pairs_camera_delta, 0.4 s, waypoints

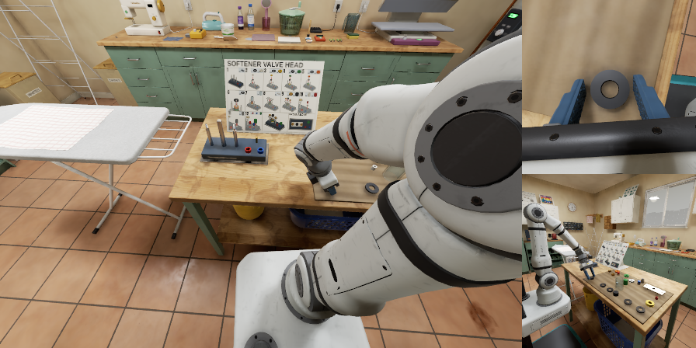R 238 38 615, 49 46 74, 24 75 -62, 53. Base. Camera 527, 0 -63 -77

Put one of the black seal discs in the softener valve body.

position x=+0 y=+0 z=+0 grip=-21 | base forward=+0 left=+0 turn_left=+0.0
